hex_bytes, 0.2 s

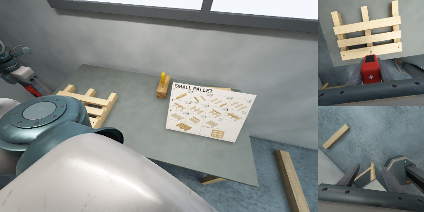R 657 450 -105, 0 100 0, -88 0 -48, 76. L -574 467 402, 0 100 0, 97 0 -24, 42. Base. Head 37 54. Camera 729, 0 81 59, 100 0 0

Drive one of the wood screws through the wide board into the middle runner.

80080080080080080067480B8008A5800800800C04800800800800800
